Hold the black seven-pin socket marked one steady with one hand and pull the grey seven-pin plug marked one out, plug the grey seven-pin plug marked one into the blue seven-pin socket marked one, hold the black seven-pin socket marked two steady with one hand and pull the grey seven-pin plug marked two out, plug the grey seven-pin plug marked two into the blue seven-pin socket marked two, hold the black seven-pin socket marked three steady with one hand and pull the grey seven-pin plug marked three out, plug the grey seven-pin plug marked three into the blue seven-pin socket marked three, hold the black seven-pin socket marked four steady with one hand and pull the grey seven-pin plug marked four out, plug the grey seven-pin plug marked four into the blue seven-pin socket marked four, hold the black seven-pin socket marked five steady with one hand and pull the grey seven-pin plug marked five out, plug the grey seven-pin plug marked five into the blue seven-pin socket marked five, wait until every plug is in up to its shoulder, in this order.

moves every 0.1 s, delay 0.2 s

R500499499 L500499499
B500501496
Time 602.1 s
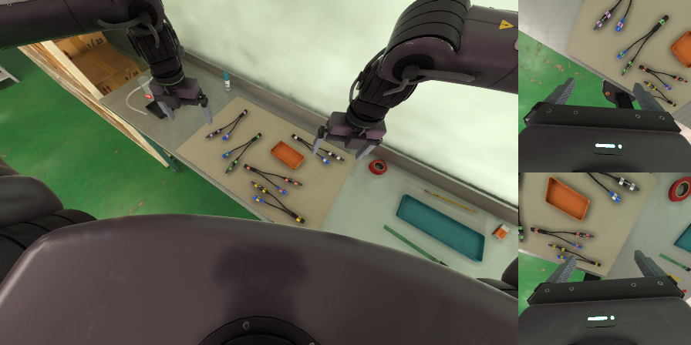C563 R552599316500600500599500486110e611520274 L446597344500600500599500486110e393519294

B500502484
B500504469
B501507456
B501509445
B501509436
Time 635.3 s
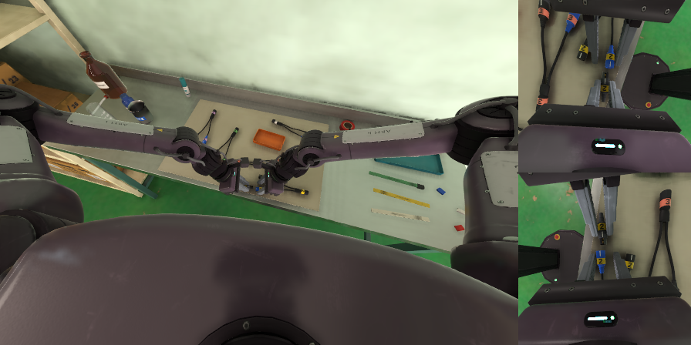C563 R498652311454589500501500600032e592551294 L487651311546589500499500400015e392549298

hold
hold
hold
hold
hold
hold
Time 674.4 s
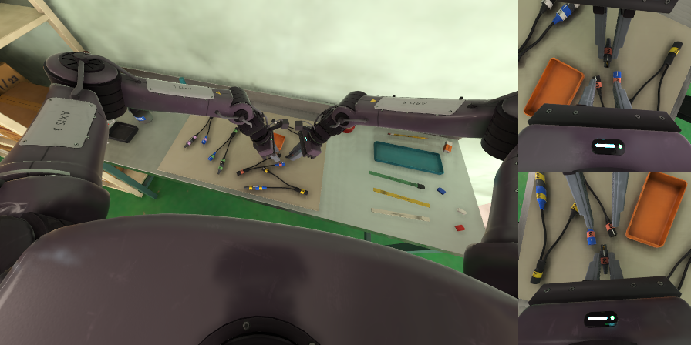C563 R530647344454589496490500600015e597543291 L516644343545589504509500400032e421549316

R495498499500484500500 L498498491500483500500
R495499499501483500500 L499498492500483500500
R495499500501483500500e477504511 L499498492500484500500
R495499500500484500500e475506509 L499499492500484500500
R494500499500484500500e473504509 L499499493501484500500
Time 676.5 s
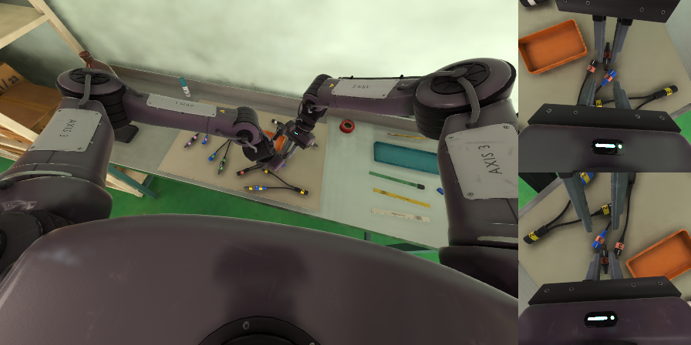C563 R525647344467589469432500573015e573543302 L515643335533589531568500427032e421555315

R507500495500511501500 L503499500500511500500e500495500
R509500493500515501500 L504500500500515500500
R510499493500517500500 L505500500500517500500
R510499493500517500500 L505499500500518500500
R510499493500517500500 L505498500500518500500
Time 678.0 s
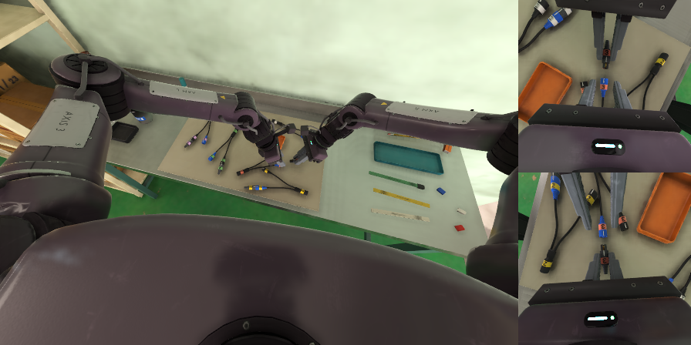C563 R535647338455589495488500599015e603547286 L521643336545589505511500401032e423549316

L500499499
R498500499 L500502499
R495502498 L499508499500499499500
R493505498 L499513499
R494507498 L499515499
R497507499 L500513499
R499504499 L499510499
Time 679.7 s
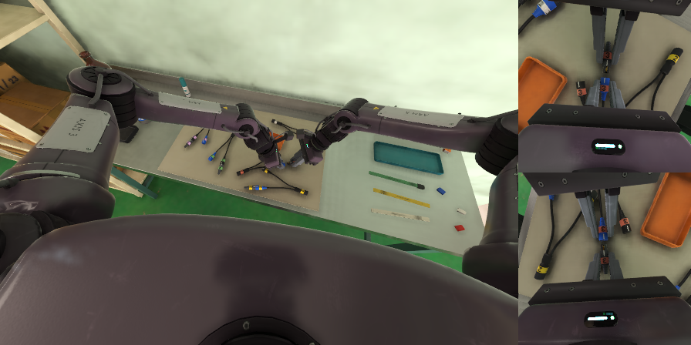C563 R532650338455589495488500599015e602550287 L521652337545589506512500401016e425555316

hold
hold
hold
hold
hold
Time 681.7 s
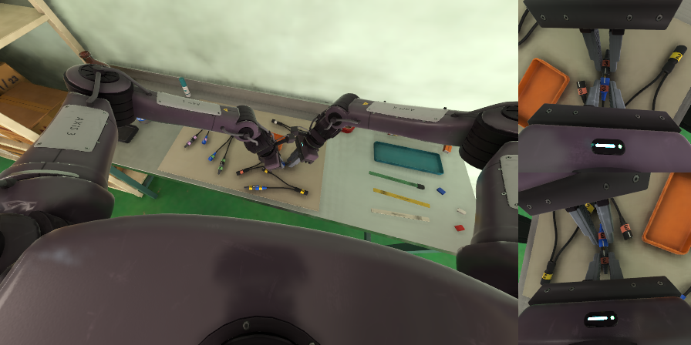C563 R529651337457589488489508599015e597550291 L520651337543589513512508401016e424554316

R486499497 L511498500e512498503
R484498497 L515497500e511503502
R482497497 L517496500e511503502
R480496496 L518496500e511502502
L517496500e507504501
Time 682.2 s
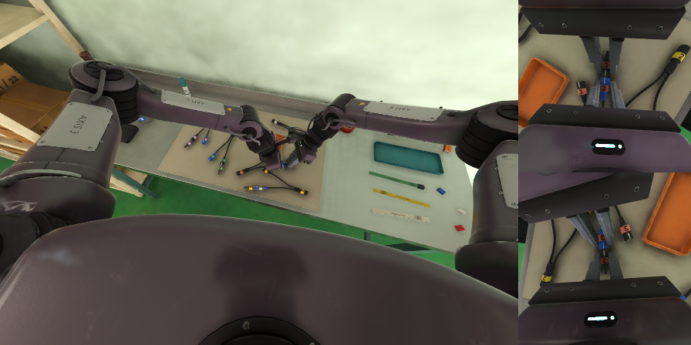C563 R528651337459591488490508599015e595550292 L521652337540591513513508401016e427553317

L513496500
R490497497 L507495499
R496497498 L502495498
R502498498 L499497498
R507500499e501498500 L497499498
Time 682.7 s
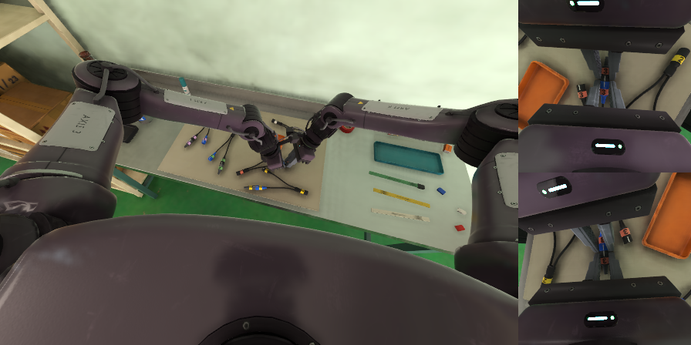C563 R526651337459590488490508599015e595550292 L522651337541590513512508401016e428553317

R507500500e499497501 L495499499
hold
hold
hold
hold
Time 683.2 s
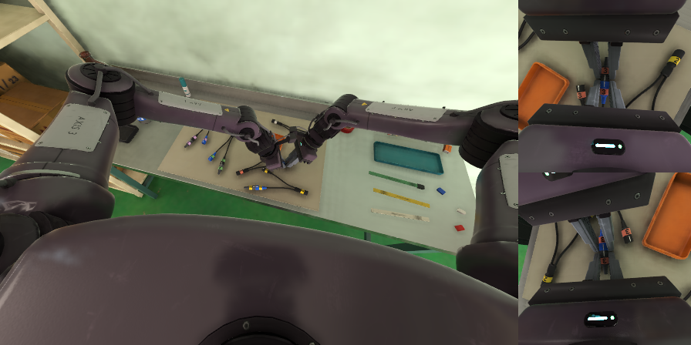C563 R527650337455588488488508599015e596550291 L522650337545588513512508401016e425553316

hold
hold
R504502500499501499500 L498502499498500503500
R502504499499502499517 L500503500496500504516
R500502499 L500502499
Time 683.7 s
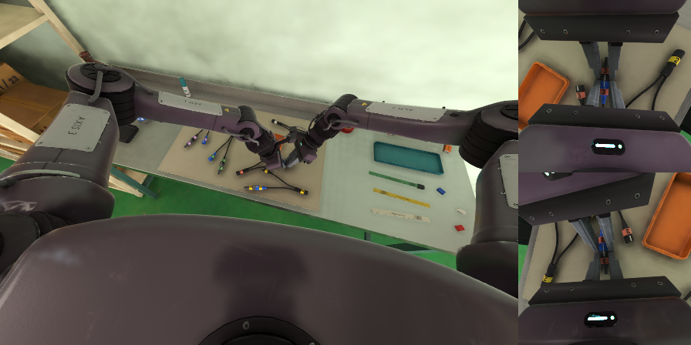C563 R527650337455588488488508599015e596550291 L522650337545588513512508401016e425553316

R500500499
L499499499
hold
hold
R500498499 L500498499
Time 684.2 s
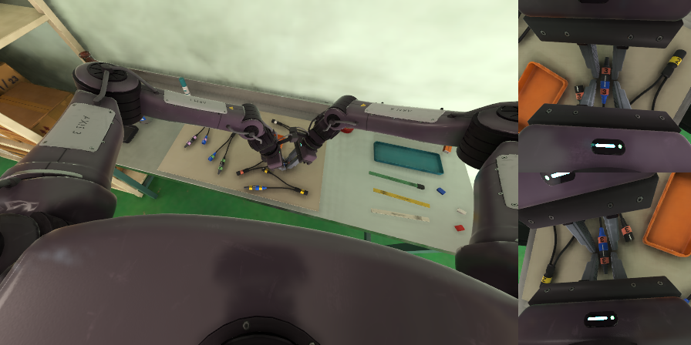C563 R527651337455589487490509599030e596551291 L522651337542590510512505401032e428553317

R500489499 L500489499
R499480499500499500500 L500480498500499500500
R499477497501493500500 L498477495500494500500
R499480494502487500500 L497480492499488499500
R499488493502484500500 L496488490499484499500e496498499
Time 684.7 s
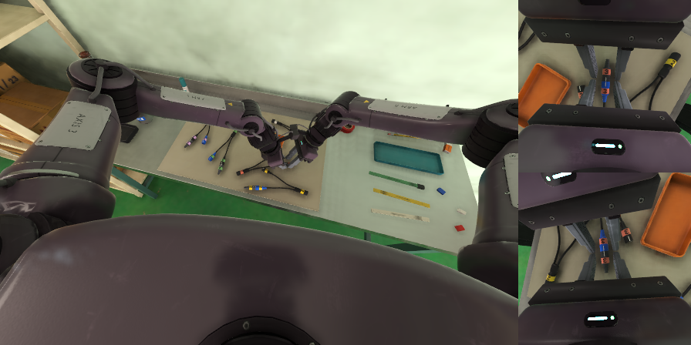C563 R527648337455589487490509599032e597548291 L522648337542590510512505401032e427551317

R499496493502482501500 L497496489499482499500e498501500
R499499493502481501500 L497500488499482499500
R499500493502482501500 L497500488499482499500
R499499494502482501500 L497499488500482499500
R498499493502481501500 L498500487500482499500
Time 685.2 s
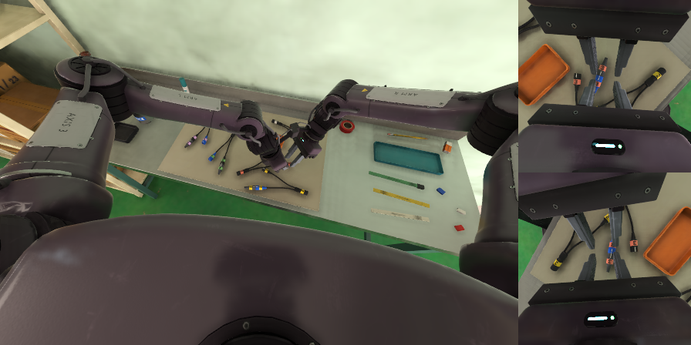C563 R527642334460589478460505591032e593543294 L521642332539590520541503409032e424551316

R498499493502482501500 L498500487500483498500
R498499494502484501500 L499499488500484498500e510505501
R498500495501487500500 L499499491500487499500
R499499497500491500500 L499499494500491500500
R499499498 L500500496
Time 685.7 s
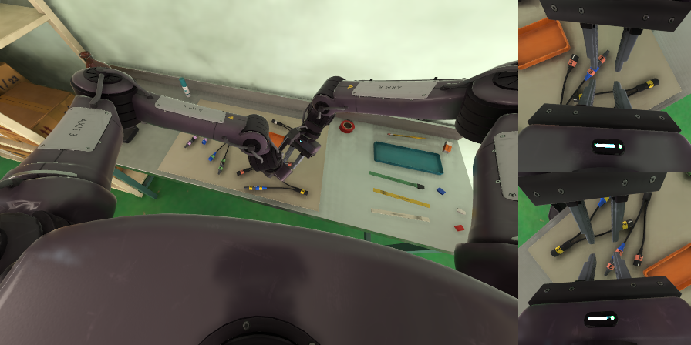C563 R526642331467589468431500573032e586539297 L520642325533589532569500428032e427555317

hold
hold
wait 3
L499500499
hold
hold
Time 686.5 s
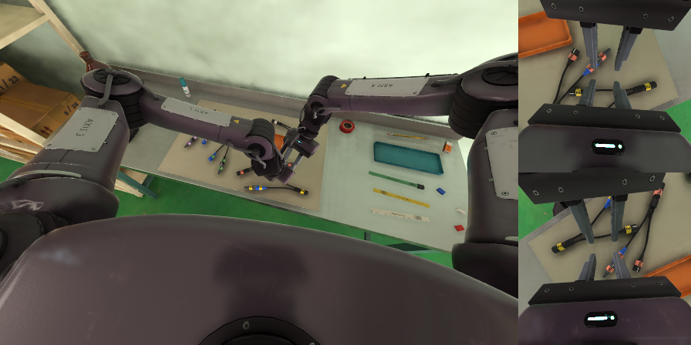C563 R526642331470589466426500567032e583538298 L520642324530589534574500433032e429556317

hold
B500500504
B502501513
B504502527
B506503541
B508504553
B509505562
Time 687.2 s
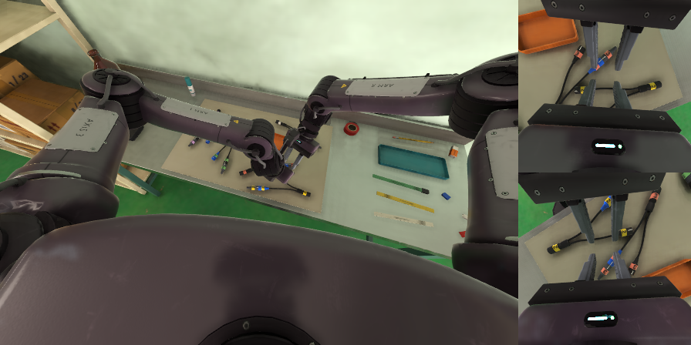C562 R525642331469589466426500567032e582538299 L519642324530589534574501433032e429556318

R499499499 B509505568
B510505571
B510505571
B509505568
B508505562
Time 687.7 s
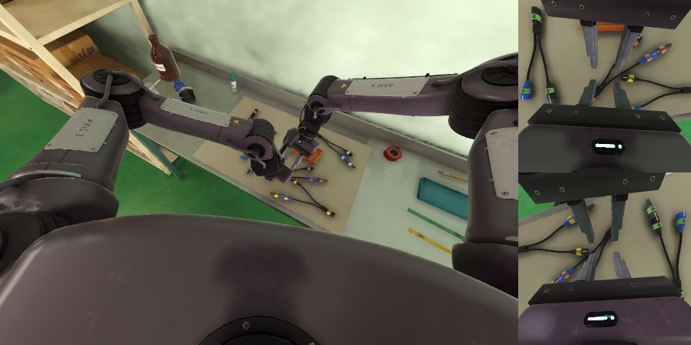C563 R526642330470589466426500567032e583538298 L520642324530589534574500433032e429556317

B508504553
B506503541
B504502529
L501499498 B502501515
hold
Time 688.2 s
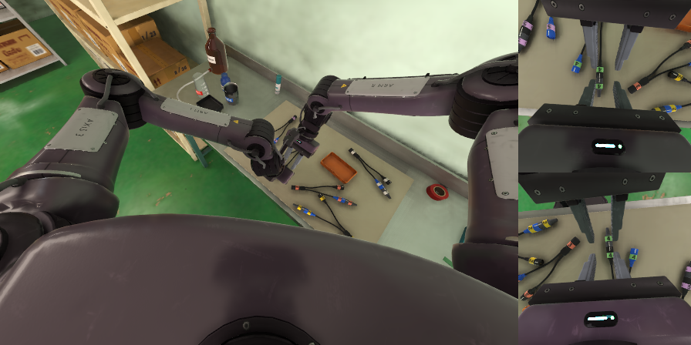C563 R526642330470589466426501567032e582538299 L520642324530589534574500433032e428556316

hold
hold
hold
hold
hold
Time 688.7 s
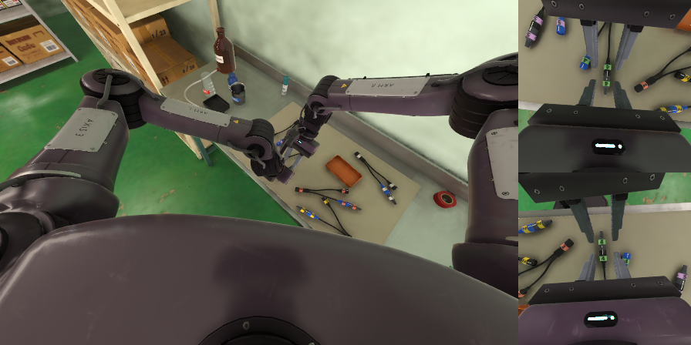C563 R526642331470589466426500567032e582538298 L520642324530589534574500433032e429556317

hold
R500500498 L501500499
R501506496 L503506500
R501513494 L506513500
R501518495 L506517500
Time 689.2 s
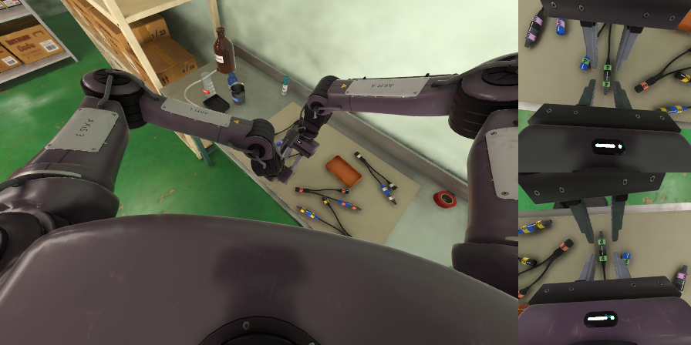C563 R526642330470589466426500567032e583538298 L520642324530589534574500433032e429556317

R501519497501500500500 L503518500
R500515498 L501514500
R499508498 L500508499
R499503499 L499504498
hold
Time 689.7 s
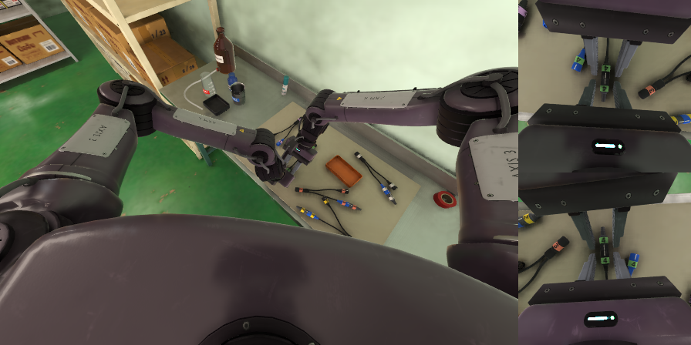C563 R526651329470589466426500567032e582544299 L522651324530589534574501433032e432561316

hold
R500499499500500500468 L500499499500500500468
hold
hold
hold
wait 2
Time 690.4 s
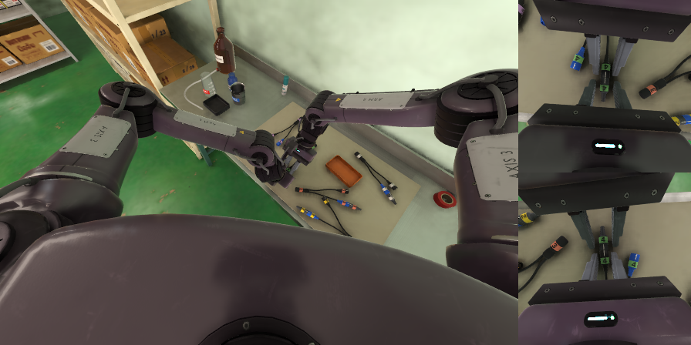C563 R526652329470589466426500567017e582544299 L522652324530589534574500433032e432562316

hold
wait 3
L498499497
R500499500 L496499495
R502500501 L494499493
R503500502 L493499492
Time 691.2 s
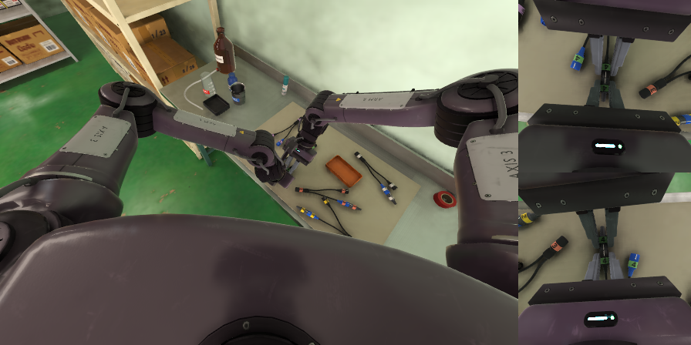C563 R526652329469589466426500567016e582544299 L522652324530589534575500433015e432562316

L493500491e497498500
R506501505 L494500491e497497501
L494500491e496498501
R508500506 L493500490
L493500490
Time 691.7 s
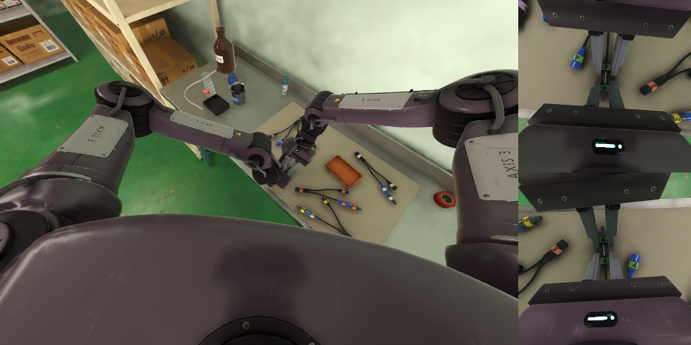C563 R525652328468588464425500566016e581545299 L521652323531588535575500434015e430561316

R509500507 L493500490
L492500490498501501500
R506500505 L494499492
L498499497
R500499499 L499500498
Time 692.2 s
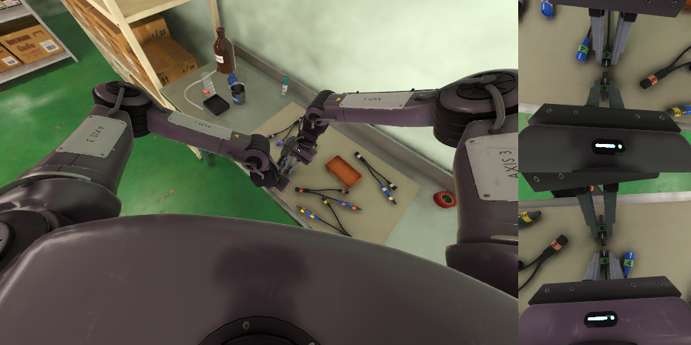C563 R527652330469589466426500567016e582544299 L519652320530589534574500433015e429561316

hold
hold
L499499499
hold
hold
